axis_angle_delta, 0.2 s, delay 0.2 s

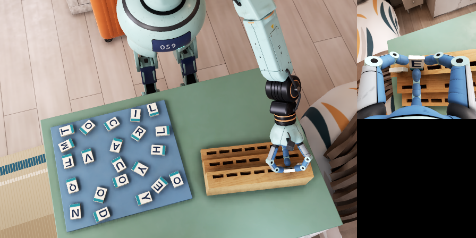R 676 206 122, 73 -4 -68, -52 -69 -51, 29, tips 0 -26 133, 22 13 133, -14 8 129. Base. Camera 939 -200 1291, -39 10 -91, 26 97 0

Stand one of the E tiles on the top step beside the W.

position: -0.8 0.0 -0.5; rotation: -0.31 -0.95 0.04 18.7; gripper: 1.4; thumb: 0.0 0.3 -0.3; index: -0.5 -0.5 -0.3; middle: -0.1 0.0 0.0
base: 0.0 0.0 0.0
